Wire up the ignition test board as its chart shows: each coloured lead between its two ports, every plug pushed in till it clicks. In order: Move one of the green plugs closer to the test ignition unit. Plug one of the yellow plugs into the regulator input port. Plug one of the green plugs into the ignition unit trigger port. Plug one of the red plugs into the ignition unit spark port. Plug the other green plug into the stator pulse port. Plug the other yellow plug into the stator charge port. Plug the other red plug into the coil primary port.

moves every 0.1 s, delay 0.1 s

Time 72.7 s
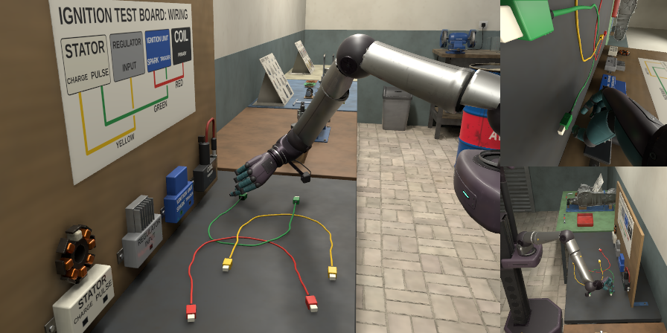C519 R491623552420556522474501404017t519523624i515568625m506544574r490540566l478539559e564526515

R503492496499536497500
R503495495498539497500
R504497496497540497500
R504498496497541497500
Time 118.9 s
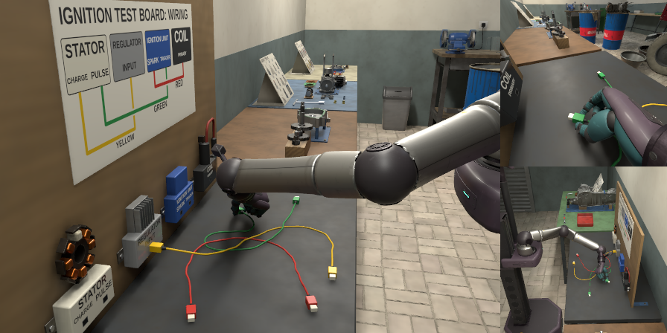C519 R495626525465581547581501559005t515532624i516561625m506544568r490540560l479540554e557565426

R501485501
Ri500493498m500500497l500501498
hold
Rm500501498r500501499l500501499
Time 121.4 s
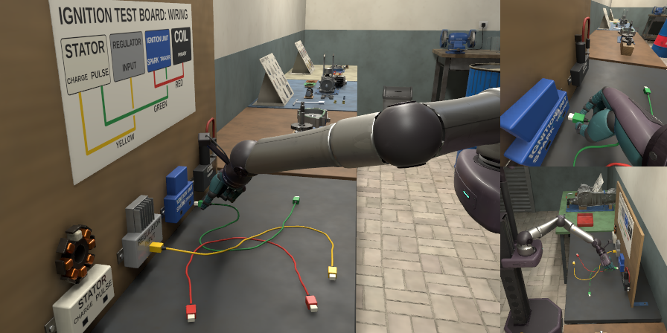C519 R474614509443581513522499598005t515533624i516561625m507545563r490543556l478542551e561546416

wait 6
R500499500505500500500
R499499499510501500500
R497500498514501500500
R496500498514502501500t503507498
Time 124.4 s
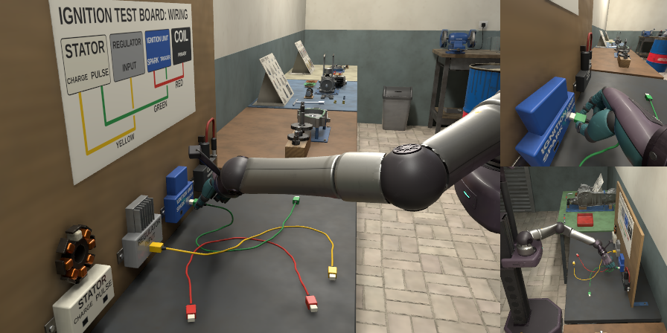C519 R471614509443577528524482596004t515534624i516560625m507545563r490543556l478542551e564563414

R508500501494500500500t502510497i501490497m500500499r500501499l500500499
R507500502489499500500t501506498i500494498
R506500503486498501500
R505500503485498501500
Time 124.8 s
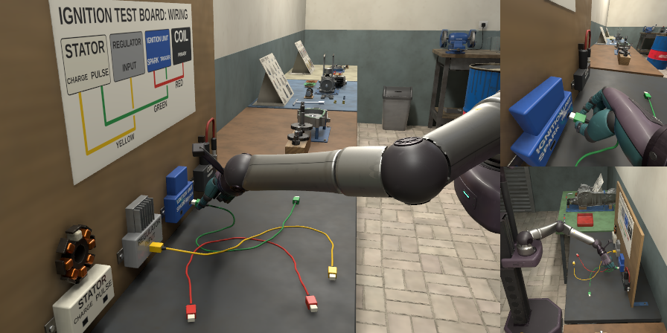C519 R472614509443579524523487596004t516533624i516561625m507545562r490543556l478542551e563558414

Rm500500501
hold
hold
R501499501499500500500
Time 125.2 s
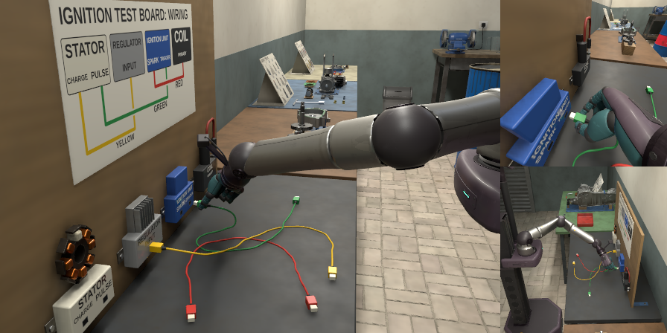C519 R473615509442581513522500598005t516533624i516561625m507545563r490544556l478542550e560547417

hold
hold
R501499500
hold
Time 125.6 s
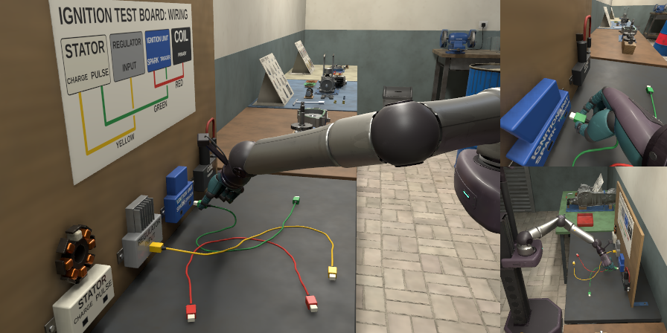C519 R473615509442581513522500598005t516533624i516561625m507545563r490544556l478542550e560546417

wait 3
R499498501502499494500
R496496500504498489500
R494496501504498489500e496509505
R495497501502499493500e496508505
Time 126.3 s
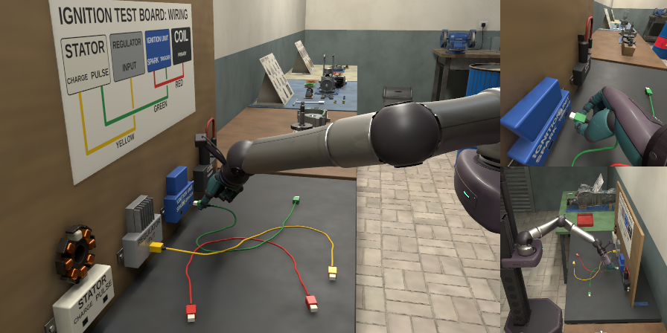C519 R473614509446583513521498598005t516533624i516561625m507545563r490544556l478542550e560547418

R496498502
R496499502
R496499502
R496499502
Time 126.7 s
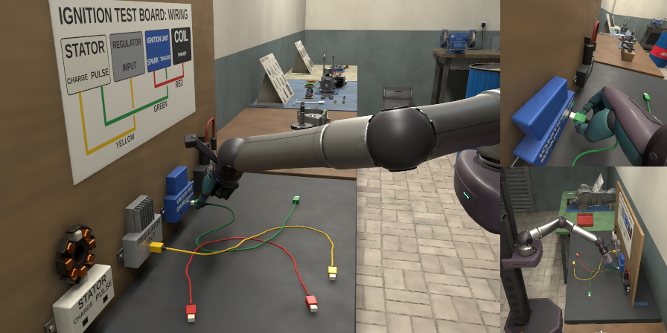C519 R471614509451586515520495598005t516533624i516561625m507545563r490544556l478542550e559549419

R496499501
R497499501
hold
R498499500t501508498i501491497l501500501
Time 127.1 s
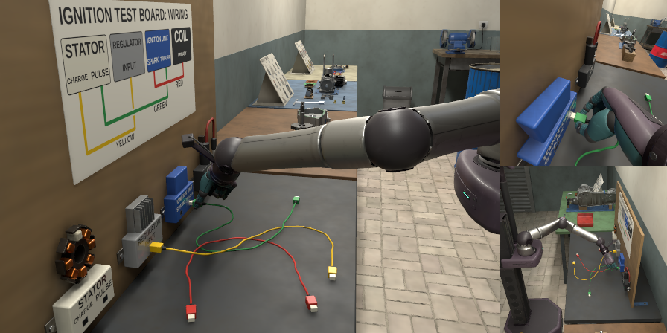C519 R470614510451586515520495598005t515533624i515561625m507545563r490544556l478542550e558549420

Rt502510498i502489497
Rt502512497i502487496
Rt503514496i503485495
Rt503515495i503483494
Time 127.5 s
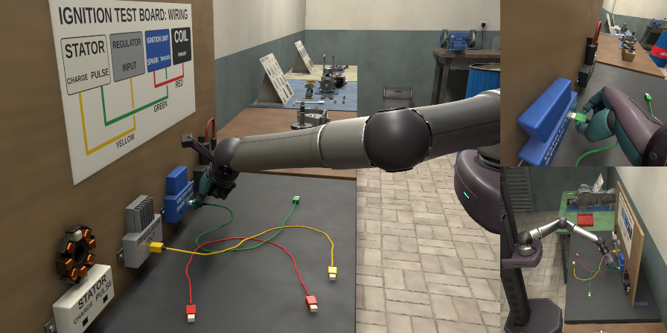C519 R470614510452586515520495598004t515534624i515561625m507545563r490544556l478542551e558549421

Rt504519493i504479492r500499500
R497499500500503501500t505529487i506469485
R494499499500506501500t505530486i506468484
R492499498500508501500t505530486
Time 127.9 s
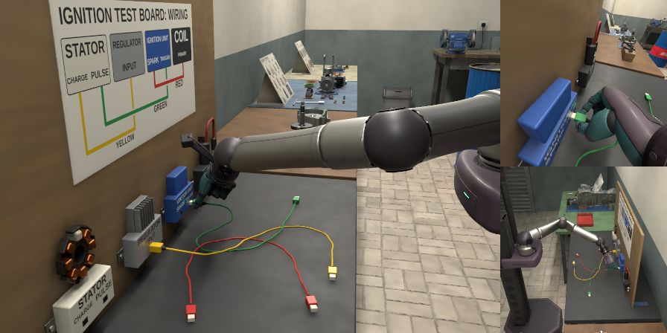C519 R470614510452586515521495598003t515535624i517561625m507545563r490543556l478542551e558550421

R491499498500508501500
R491499498t506530486
R491499498500503501500
R490499498
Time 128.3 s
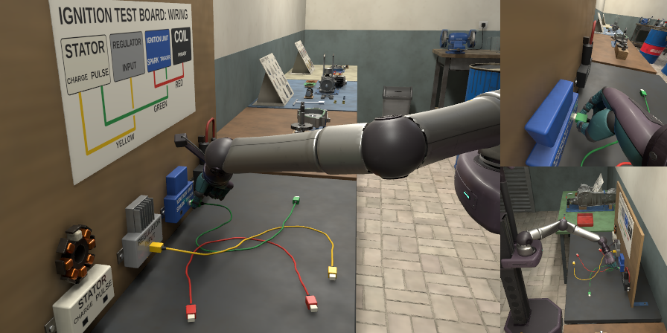C519 R468614510453586519529495595002t513536623i515561625m507545563r490543556l478542551e557553422

R490499498
R489499499
Rt507529486
R492499498
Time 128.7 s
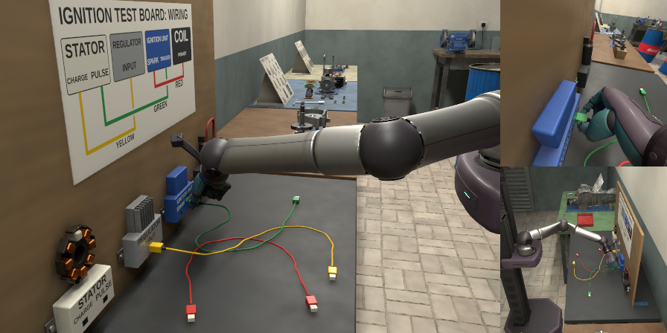C519 R467614510453586520531494595002t512537623i515562625m507545563r490543556l478542551e556554424

R493499499500498501500
R496499500500495501500
R499500501500492501500
R502500502500490501500
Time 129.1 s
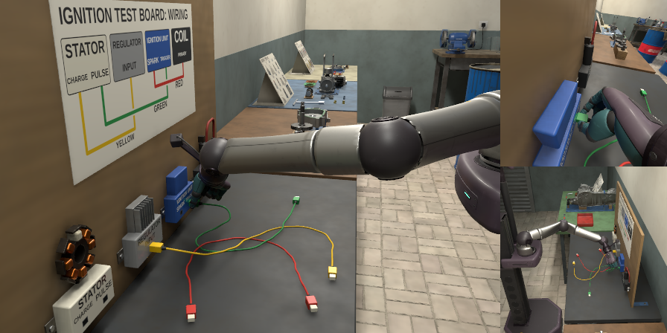C519 R467614510453586519530494595001t512537623i515562625m507545563r490543556l478542551e556554424

R504500502500490500500
R504500501
Rt505530486
hold
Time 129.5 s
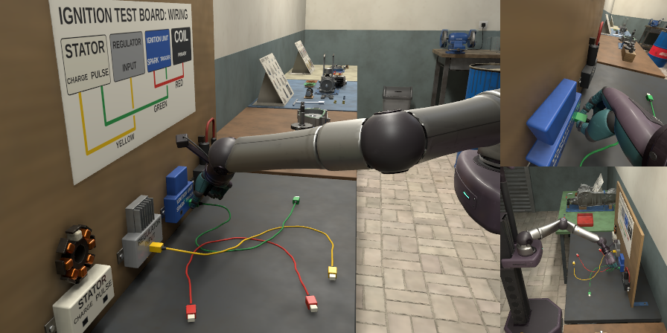C519 R467614510452586515521494598002t515536623i515561625m507545563r490543556l478542551e557551422

hold
Rt502524490i505474489m500500499r500501499l500500499
Rt500516494i503482493l500501499
Rt500513495i503485495
Rt499513495
Rt499507498i501492498
R501499501t500501500i499500500l500499500
Rt500498500i499502500
Rt500497500i500504500
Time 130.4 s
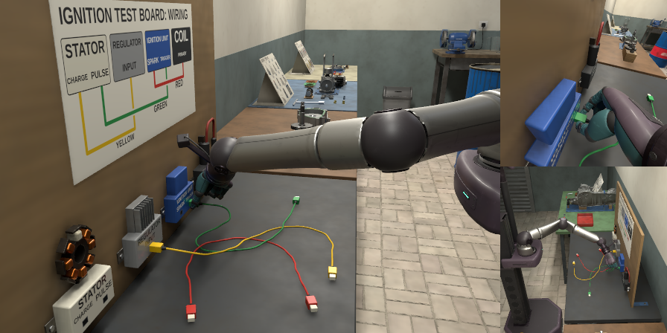C519 R468614510451586515520494598005t514534624i515563626m507545562r490544555l478542550e557550422

Rt500492500i500507500m500500502r500498502l501499502
Rt500492500m500500504r500499503l501499503
Ri500502500m500499506r500498507l501498506
Rm500500506r500499504l500499504
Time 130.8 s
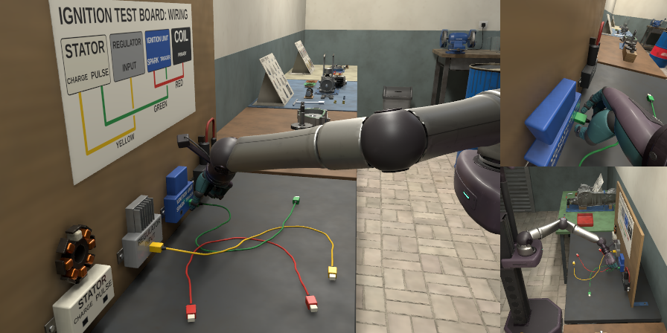C519 R468614510452586515520494598016t514526624i515569626m507545566r490542559l478540553e557550422

Rt501500501i500499500m500500506r500497504
Rm500500503r500498504l500500502
R503496499500499501500m500500502
R507490497500497501500m499500502
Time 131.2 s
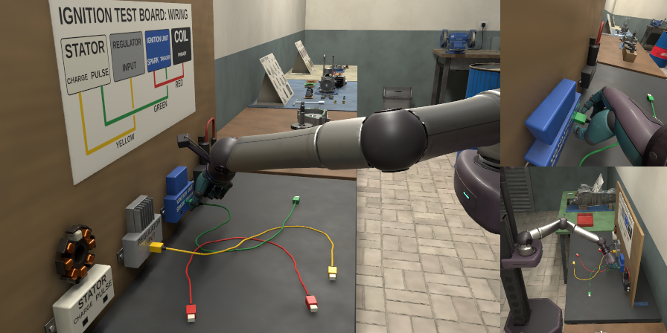C519 R468614510451586515520494598016t515525625i515569626m507544571r490539564l478540556e557550422

R512484490500491501500r500501501l501500502
R516480480499484501500m500500502r500501501
R517483468499476501500
R515489457499469501500m500500501l500500501
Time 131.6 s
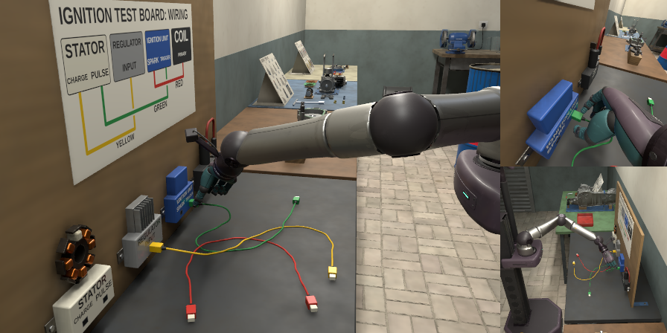C519 R471609506449586509509495599016t515526625i515569626m506544573r490540566l479539559e560543418

R512497450499465501500m500500501
R508502447499463501500
R505504445499462501500
R501502442498460502500e500429597
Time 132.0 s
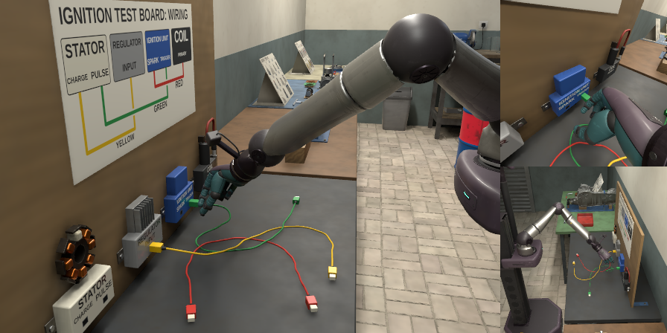C519 R474609490449586489472497596016t515526625i515569626m506544574r490540566l479539559e564516424

R499500440498459503500e499450599
R497499440497458503500e498470595
R497501440496458502500
R497503441496458502500
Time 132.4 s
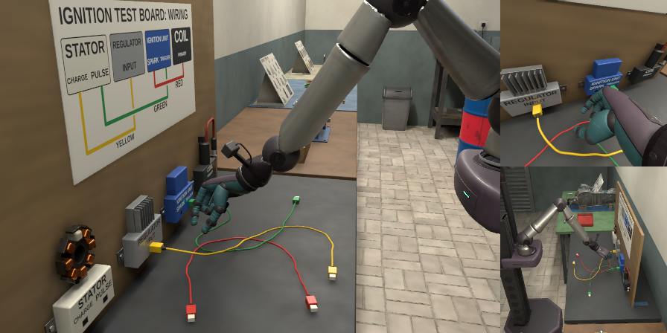C519 R475611471458585467434497575016t515526625i515569626m506544574r490540566l479539559e563497452

R498505442496459501500
R498507443496459501500
R498509444496460500500
R499512446497461500500
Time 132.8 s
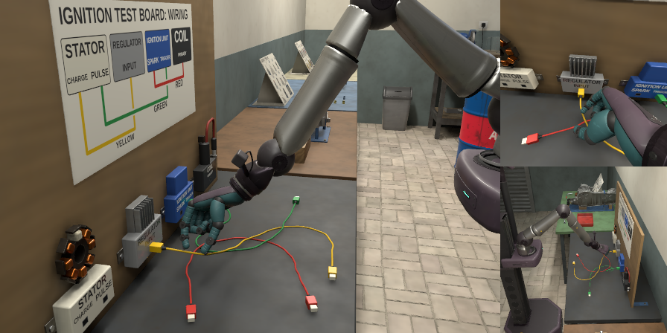C519 R474613450478583449408499539016t515526625i515569626m506544574r490540566l479539559e562498478

R498513451497464500500
R497514459498469500500
R496514469498475500500
R497514480498482500500
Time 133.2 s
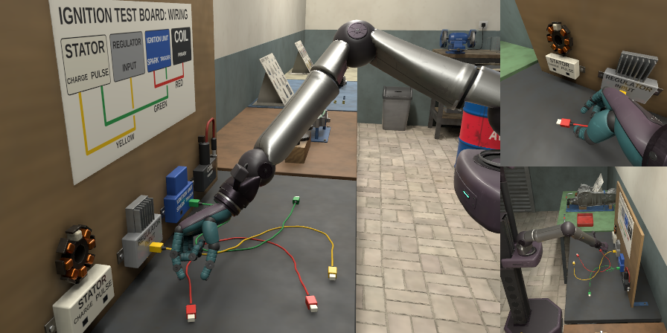C519 R475617433500582442400500500016t515526625i515569626m506544574r490540566l479539559e559519504

R499515487498488500500
hold
hold
R502502499500499499500
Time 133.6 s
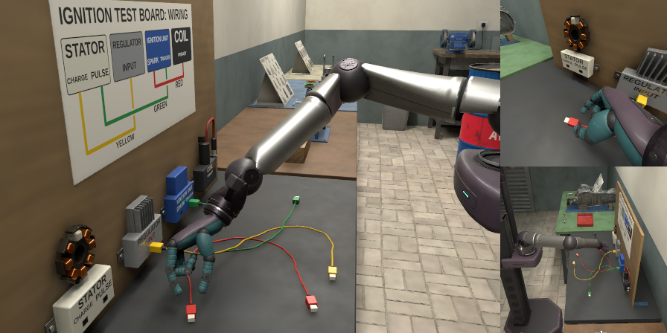C519 R474621428507581442401499487016t515526625i515569626m506544574r490540566l479539559e559540513

hold
hold
R501500500500500500500
R501501499
R502505496
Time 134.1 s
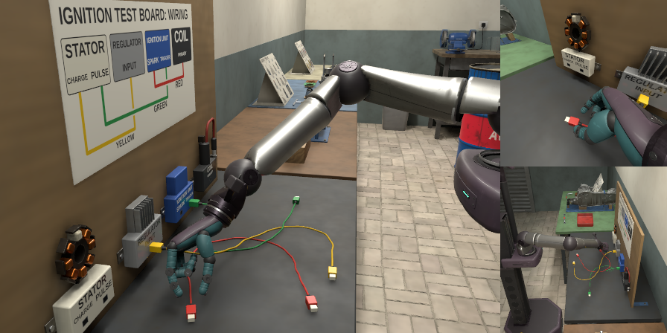C519 R474622428508581442401500486016t515526625i515569626m506544574r490540566l479539559e559541513

R503509493
R503513491
R502514492
R501514495
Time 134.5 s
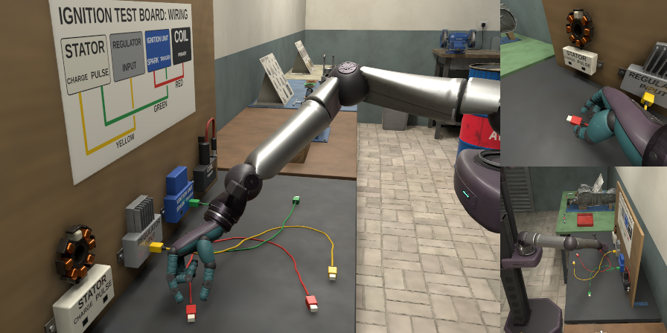C519 R475624426508581442401500486016t515526625i515569626m506544574r490540566l479539559e558542512

R501511497t500503499i500497499
R501508499t500508498i500493498m500500499r500500499l500500499
Rt500503499i500498499m500499500r499500500l500499500
Rt500506499i500494499m500500499r500500499l500500499
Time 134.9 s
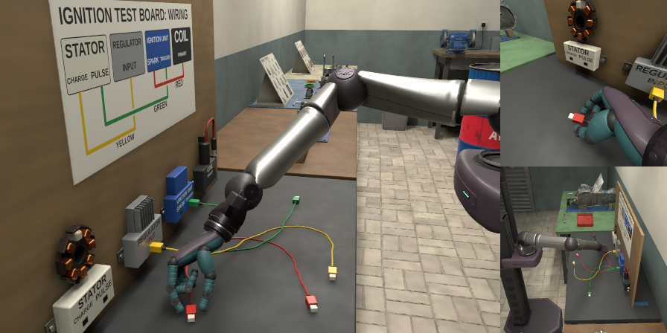C519 R475628425508581442401500486009t516530624i515564624m506544573r490540565l478539559e557545510

R501501500t500510498i501490498m500500497r500500497l501500497
Ri501491498m500500497
Rt500514495i502487496m500500497r500500497
R501499500t500514495i502488496m500500497r500500497l501501498
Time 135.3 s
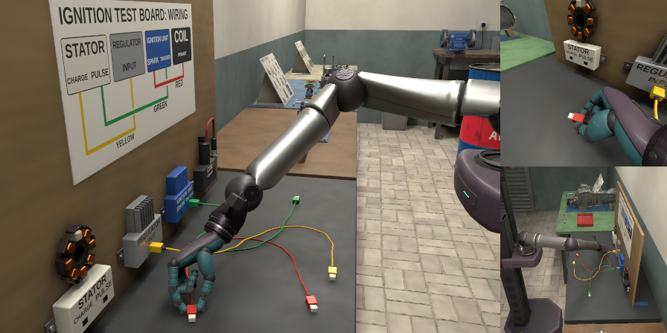C519 R475629425508581442401500486004t517533623i516561624m507544571r490540563l479539556e557545510

R501495500t500515495i502487496m500500497l501501498
R501490500m500500497r500500497l500500498
R501484500t500510497i502491497m500500497r500501497l500500498
R501482500t500504499i501496499m500500497l500500498
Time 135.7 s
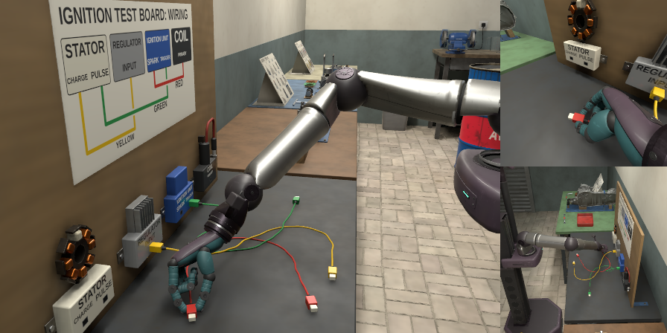C519 R475628425508581442401500486003t516534623i516561624m507544568r490540560l479540554e557544510

R501483501m500500497r500501498l500501498
R501487501r500501498
Ri500494498m500501498
R501495500
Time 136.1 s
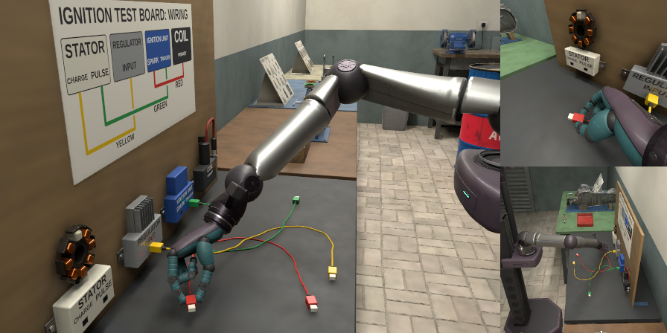C519 R475623425508581442401500486004t516533623i516562625m507544564r490541557l479541552e557540510

Rr499501499l500501499
hold
hold
R502494502500503500500
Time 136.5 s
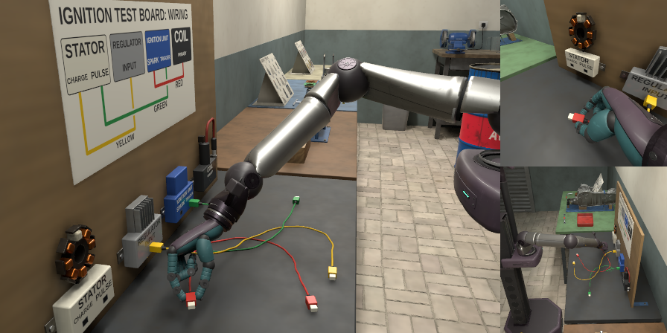C519 R475622425508581442401500486005t516533623i516561624m507545563r490542556l478542551e558539511

R503489506500507500500
R504484515500515500500
R505482525500522500500
R506482536500529500500
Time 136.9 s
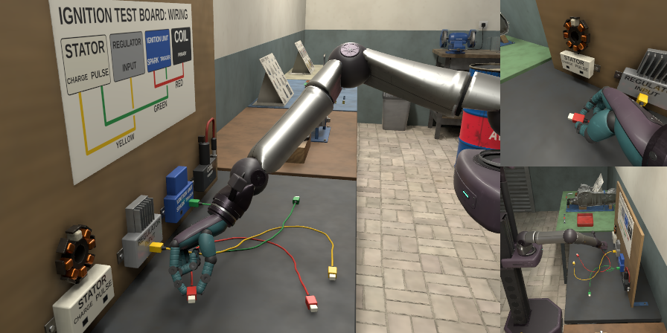C519 R475619427503581441400500495005t516533623i516561624m507545563r490542556l478542551e557531508

R505482546500535500500t501507499r500501500
R504482553500539500500t501508498i501492498
R503483556501541501500t502510497i502490497
R504487555501542501500t502512496i502488496
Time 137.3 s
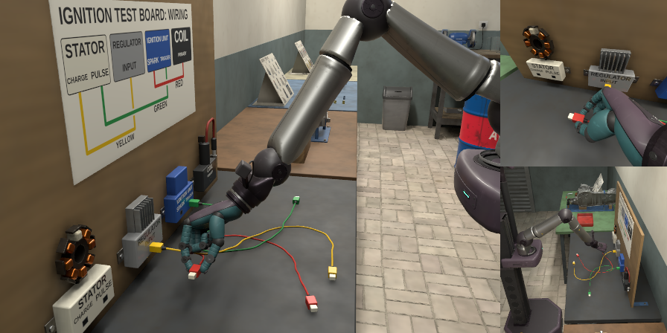C519 R477615440483581444405502531004t516533624i516561624m507545563r490543556l478542551e559504484

R504490554501542501500t501513496i502487496
R505493552501541501500t501515495i502485495
R505496551501541500500
R506499550501541500500t501516495i502484495
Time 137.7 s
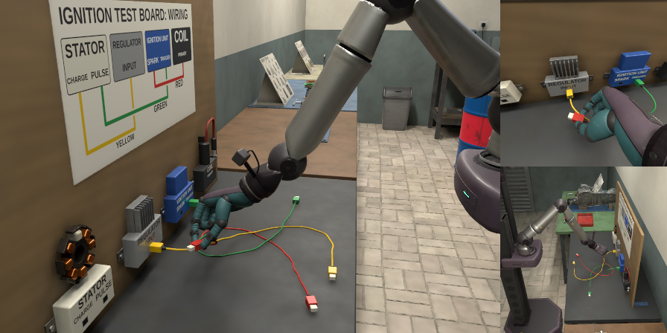C519 R477612457459581457428501570004t517534623i516561625m507545563r490543556l478542551e563496460

R506501549501541500500
R505502545501538500500
R503502541501534500500
R500500536500532500500e519601396
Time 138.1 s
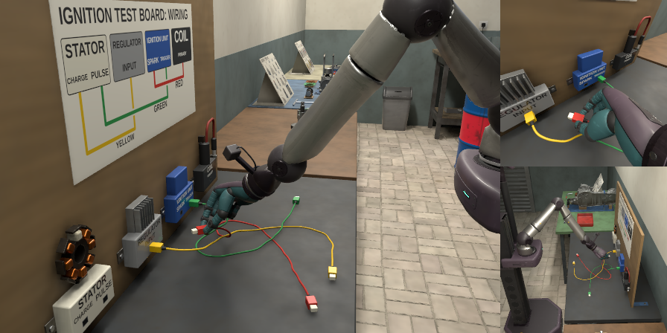C519 R478613476445581481469501595003t517535624i515561625m507545563r490543556l478542551e566507427

R496499535500532501500e518620413
R493498533501532501500e513618442
R490500531502530500500e503602474
R488501528502526500500e496579497
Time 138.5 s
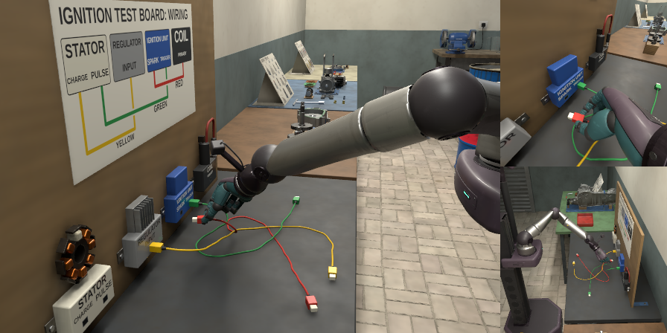C519 R476613487441581498499502600003t517535624i515561625m507545563r490543556l478542551e570533408

R487502522501520500500
R488502515501513500500
R492503508
Rt500511496i502487495
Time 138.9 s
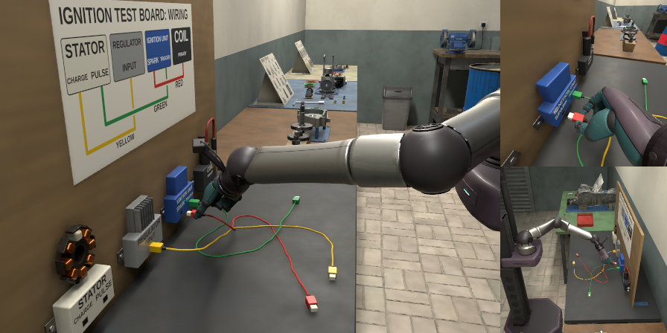C519 R472614494443581512520500598003t517535624i515561625m507545563r490543556l478542551e568553408

Rt500505498i501492497
Rt500504499i501493498
Rt500506498i501494498
hold
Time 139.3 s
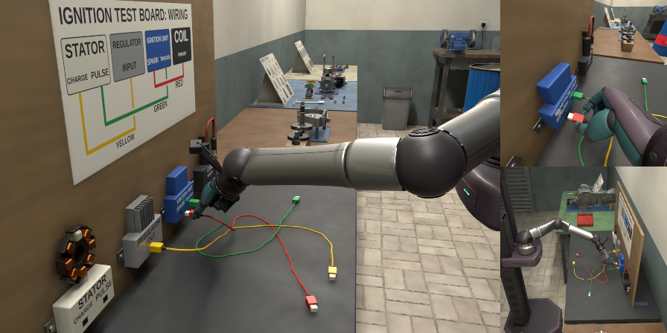C519 R471614494443581513521500598005t516533624i516561625m507545563r490543556l478542551e567555409

hold
hold
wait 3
R498498501500501499500
R496497501500502497500
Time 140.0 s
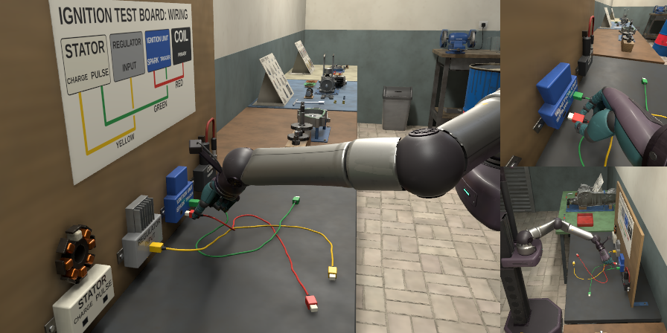C519 R471614494443581513521500598005t516533624i516561625m507545563r490543556l478542551e567555409

R495497502
R495497502
R496498503
R496498502
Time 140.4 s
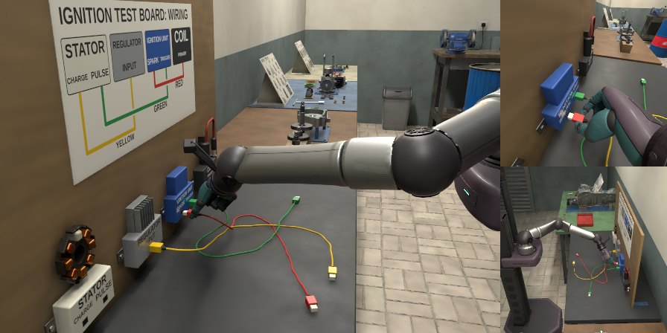C519 R470614495445583514523499597005t516533624i516561625m507545563r490543556l478542551e566555411

R496499502
R496499501
R496499501
R496499501
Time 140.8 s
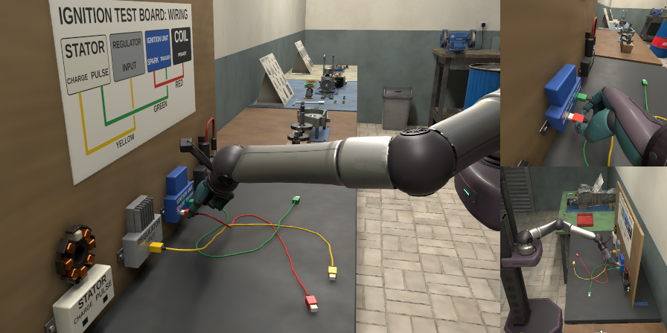C519 R468613495446583514523499597005t516533624i516561625m507545563r490543556l478542551e565556412

Rt501508499i501492498
Rt502509498i501490497
Rt503511497i502488496
Rt503513496i502486495
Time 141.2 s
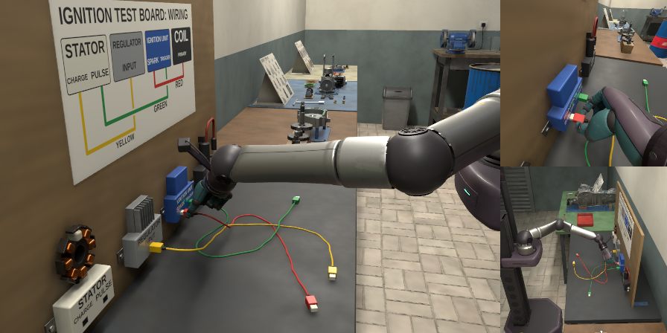C519 R467613495446583514523499597004t515534624i515561625m507545563r490543556l478542551e564556413

Rt504514495i503485494
Rt504516495i503483494
Rt504520493i504480492
R497499499500503500500t505530487i506471486
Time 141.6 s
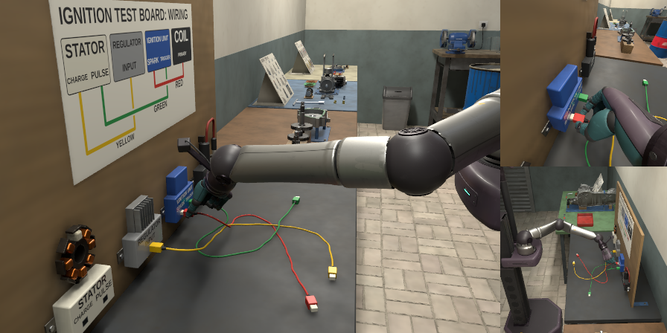C519 R467613495446583514523499597004t516534624i516561624m507545563r490543556l478542551e564556413

R494500498500506500500t505531486i505469485
R492500497500508500500t505531485i505469484
R491500498500508500500t506531485
R491499498
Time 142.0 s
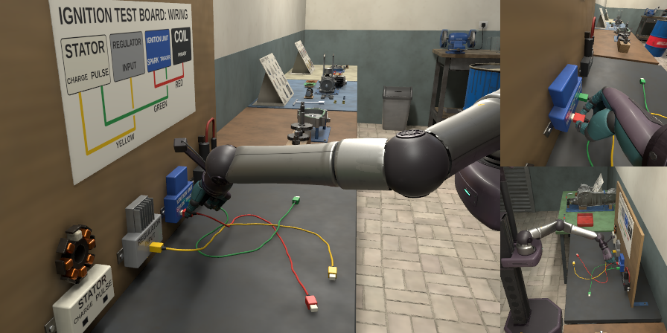C519 R466613495447583516528499596002t515535624i516561625m507545563r490543556l478542551e563557414

R490499498500503501500
R490499499
R490499500
R489500500t505529486
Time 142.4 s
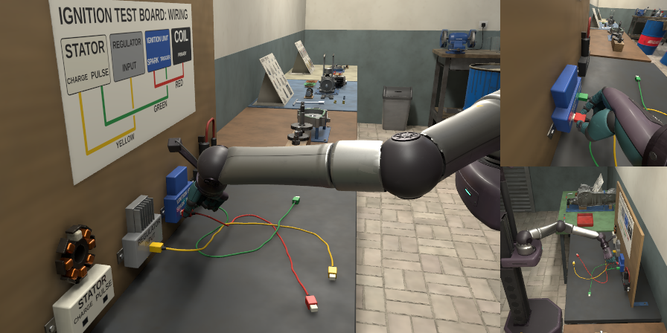C519 R465613494448583520534499594002t514537623i515562625m507545563r490543556l478542551e562559417

R490500500
hold
R493499499500498501500
R496500501500495501500
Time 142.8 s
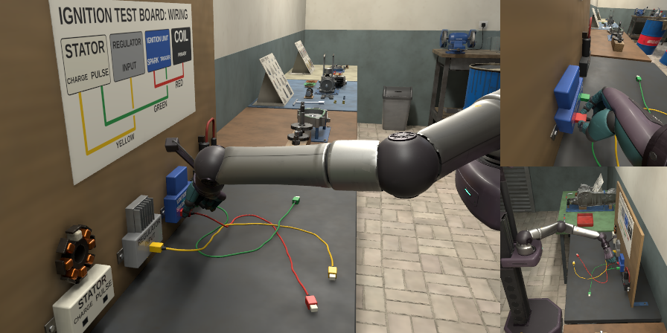C519 R464613495448583520534499594001t511538622i515563625m507545563r490543556l478542551e561559417

R500500502500492501500
R503500502500490501500
R505500502500491501500
R504500502500493500500
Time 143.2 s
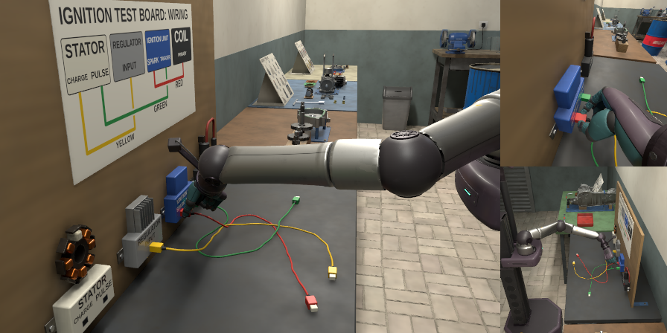C519 R464613495447583517529499596001t512537623i515562625m507545563r490543556l478542551e562558416

hold
Rt504530486i506468485
Rt503527487i505471487
R502500501t504530485i506469485
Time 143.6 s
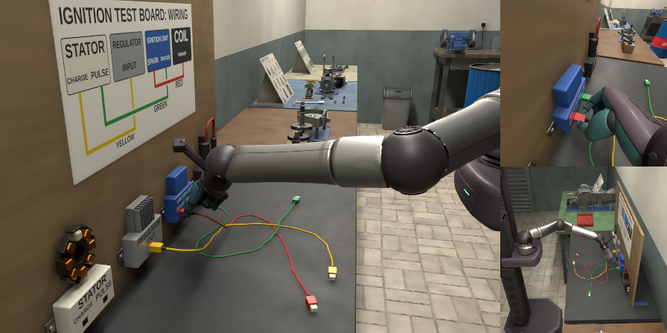C519 R465613495446583514523499597002t514536623i516562625m507545563r490543556l478542551e563556414

Rt502524489i504475489m500501499r500500499
Rt501516494i503484494
Rt500505498i500494498m500500499
Rt499499500i497501500m500499501r500500501
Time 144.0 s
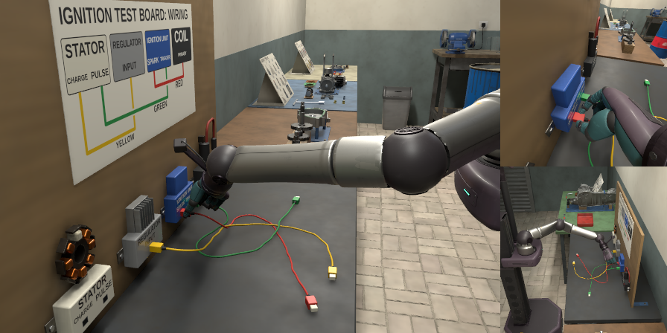C519 R465614495446583514523499597003t515536623i517562625m507546562r490543555l478542551e563556414

Rt499497500i499503500
Rt500496500i499505500
Rt500491500i498507500m500499505r500500503l500498504
Rt501492501i499505500m500500506r500499504l500499503
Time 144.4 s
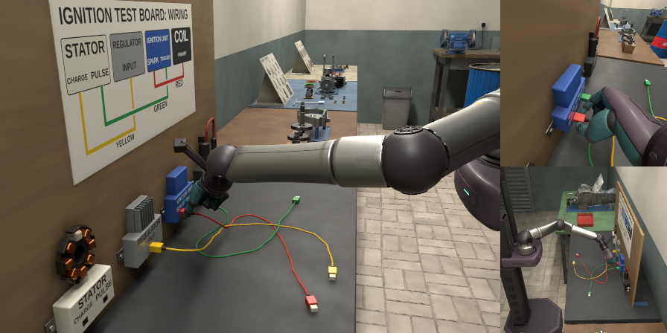C519 R465614495446583514523499597008t514532623i516566625m507545563r490543556l478542551e563556414

Rt501495501i500501500m500500506r500497505l501498506
Ri500499500m499500506r500498505l501499503
Rm499499505r500500504
R501498501m500500502r500501503l500500502
